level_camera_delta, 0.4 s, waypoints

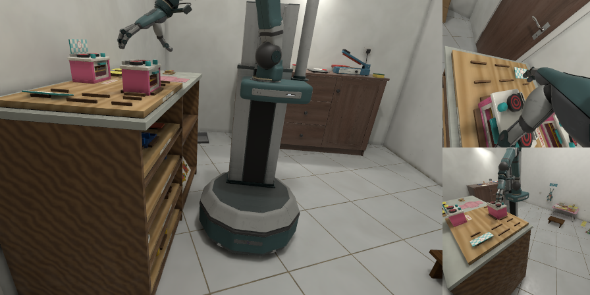R -248 47 915, -7 100 6, -82 -2 -57, 96, tips 15 -36 107, 21 130 107, 4 130 109. Base. Camera 1012, 2 39 92, 100 -6 0

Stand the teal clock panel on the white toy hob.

R462476482493510498500t500506506i500491508m500492507 B500500500
